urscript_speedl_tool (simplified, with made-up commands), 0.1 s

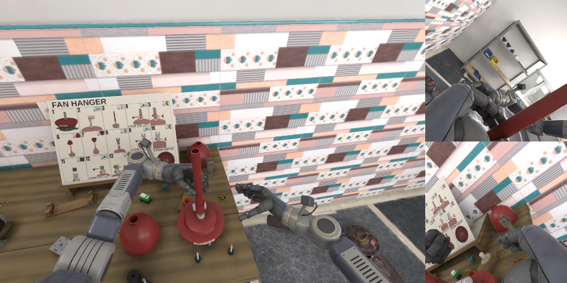R 89 517 386, -98 21 3, 3 0 100, 96, tips 15 -12 123, 21 106 124, 4 106 125, -13 107 122, -28 104 102. L -40 435 368, 54 1 -84, -84 -4 -54, 16, tips 15 -28 125, 23 -59 126, 6 -60 125, -10 -43 56, -22 -42 50. Base. Head 0 36. Camera 1378, 0 59 81, 100 0 0

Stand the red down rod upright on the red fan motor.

right: speedl(in_tool([0.000, 0.000, 0.000, 0.00, 0.00, 0.00]), a=5)
right: rq_move(0)
right: set_thumb([0.000, 0.000, 0.000])
right: set_index([0.000, 0.000, 0.000])
right: set_middle([0.000, 0.000, 0.000])
right: set_ring([0.000, 0.000, 0.000])
right: set_little([0.000, 0.000, 0.000])
left: speedl(in_tool([-0.021, -0.004, -0.001, 0.00, 0.00, 0.00]), a=5)
left: rq_move(252)
left: set_thumb([0.000, 0.000, 0.000])
left: set_index([0.000, 0.000, 0.000])
left: set_middle([0.000, 0.000, 0.000])
left: set_ring([0.000, 0.000, 0.000])
left: set_little([0.000, 0.000, 0.000])
set_base([0.000, 0.000, 0.00])
set_head([0.00, 0.00])
